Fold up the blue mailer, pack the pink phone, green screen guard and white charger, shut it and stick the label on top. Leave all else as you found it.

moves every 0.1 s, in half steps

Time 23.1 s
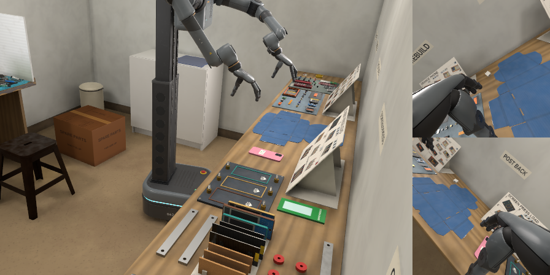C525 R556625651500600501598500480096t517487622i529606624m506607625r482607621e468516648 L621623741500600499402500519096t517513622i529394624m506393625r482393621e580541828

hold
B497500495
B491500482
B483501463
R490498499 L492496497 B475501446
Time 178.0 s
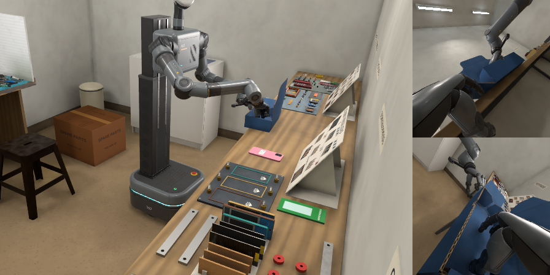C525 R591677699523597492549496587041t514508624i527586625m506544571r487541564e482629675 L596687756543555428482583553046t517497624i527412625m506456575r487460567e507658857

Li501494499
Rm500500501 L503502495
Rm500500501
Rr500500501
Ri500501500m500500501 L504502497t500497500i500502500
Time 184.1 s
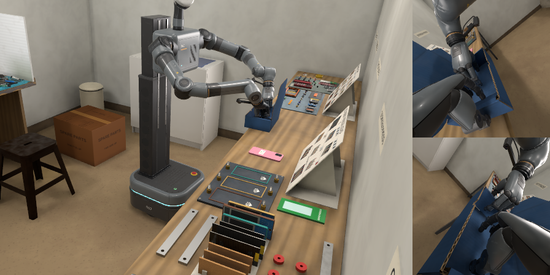C525 R591677699523597492549496587041t514508623i527587624m506544574r487541566e482629675 L599672730511599501514498599018t517477623i526430624m506456571r487460563e569614836

R497528496 L504508501517492490500t500497500i500505500
L504508501515490490500t500497500i500505500
L504508501515488490500t500497500
L505508503515486490500t501496499i500505499
L505508503515488490500t501496499i500505499
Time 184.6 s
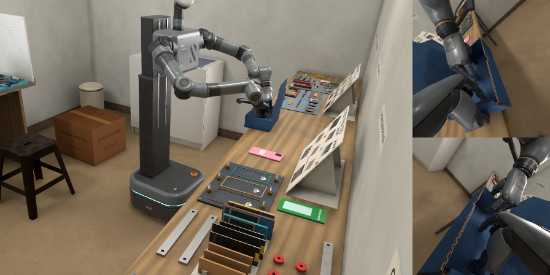C525 R591677699523597492549496587041t514508623i527587624m506544574r487541566e482629675 L599672731520597514504485599014t517474623i525432624m506456571r487460563e570613833

L505508503515488490500i500505499
L505508503515486490500t500497500i499505499
L505508505513490490500t500497500i499506499
L507506507507494495500t500498500i499505499
L509504507
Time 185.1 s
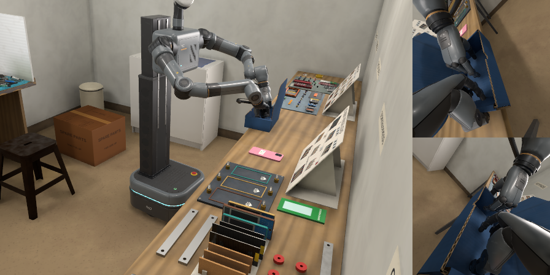C525 R591677698523597492549496587041t514508623i527587624m506544574r487541566e483629675 L599672732526593526493475597012t516472623i526431625m506456571r487460563e570613830

L509502507t501499500i499507499
L509500505
L509498505
Lt500499500
Li499508498
L508502503
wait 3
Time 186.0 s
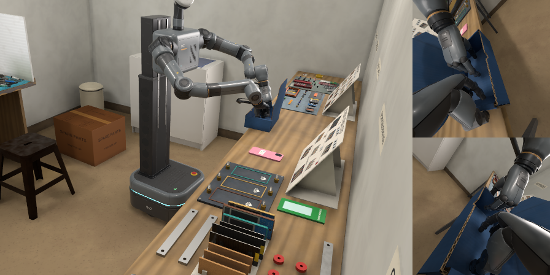C525 R591677699523597492549496587041t514508623i527587624m506544574r487541566e483629675 L599671733525593527493474596012t517471623i526429625m506456571r487460563e571612830

R504504499500500500500 L504504499
hold
Rt502497500 Lt500498500i499508499
Lt501495499
Li499508498m500500499r500499499
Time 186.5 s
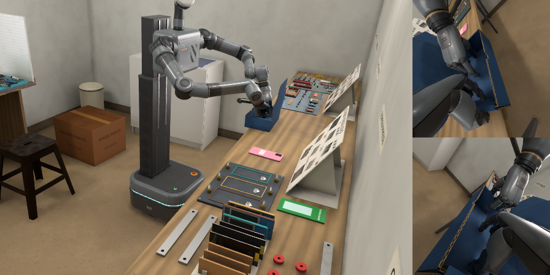C525 R591677699523597491549496587044t516506624i527588625m506544574r487541566e483629675 L599671733525593527492474596012t517472623i525431625m506456571r487460563e570612831

Lt501495499i499509498
R495510497 L502500500t501494499i499510498
R493520493 Lt501493498i499511497m500500499r500500499
R491524493502500502500 L502498502t501492498i499512497
R493524495 L505496503t501492498i499513496m500500499r500500499
Lt501492498i499515496m500500499
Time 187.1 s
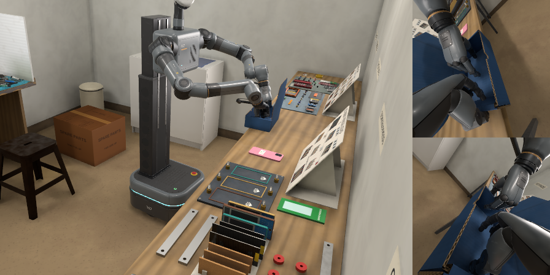C525 R591677698524597491549496587043t515507623i527589625m506544574r487541566e482630675 L599671733525593526493475596010t517470622i525431625m506456570r487459562e570612831

Lt501492498i498516495r500500499
Lt502491498i499517495m500500498
Lt502490497i499518494r500500499
Lt502489497i499519494
Lt501488496m500500499r500499499
